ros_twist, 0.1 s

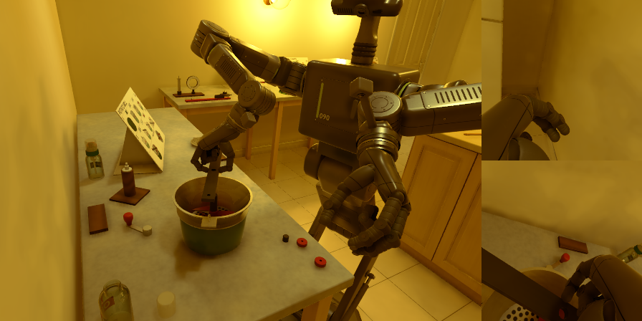R 454 -106 225, 1 4 -100, 72 -69 -2, 13, tips 17 27 107, 18 65 108, 6 45 63, -10 42 56, -22 41 51. L 533 293 331, 74 -20 -64, -26 -97 0, 44, tips 15 -17 124, 24 -76 125, 6 -77 125, -10 -40 66, -22 -40 59. Base. Camera 866 433 584, -62 -66 -43, -74 67 5

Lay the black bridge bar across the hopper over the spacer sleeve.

right_twist: {linear: {x: -0.033, y: -0.055, z: -0.054}, angular: {x: 0.00, y: 0.00, z: 0.00}}
right_gripper: {position: 0.000}
right_thumb: {thumb_x: 0.000, thumb_y: 0.000, thumb_z: 0.000}
right_index: {index_x: 0.000, index_y: 0.000, index_z: 0.000}
right_middle: {middle_x: 0.000, middle_y: 0.000, middle_z: 0.000}
right_ring: {ring_x: 0.000, ring_y: 0.000, ring_z: 0.000}
right_little: {little_x: 0.000, little_y: 0.000, little_z: 0.000}
left_twist: {linear: {x: 0.000, y: 0.000, z: 0.000}, angular: {x: 0.00, y: 0.00, z: 0.00}}
left_gripper: {position: 0.044}
left_thumb: {thumb_x: 0.000, thumb_y: 0.000, thumb_z: 0.000}
left_index: {index_x: 0.000, index_y: 0.000, index_z: 0.000}
left_middle: {middle_x: 0.000, middle_y: 0.000, middle_z: 0.000}
left_ring: {ring_x: 0.000, ring_y: 0.000, ring_z: 0.000}
left_little: {little_x: 0.000, little_y: 0.000, little_z: 0.000}
cmd_vel: {linear: {x: 0.000, y: 0.000}, angular: {z: 0.00}}
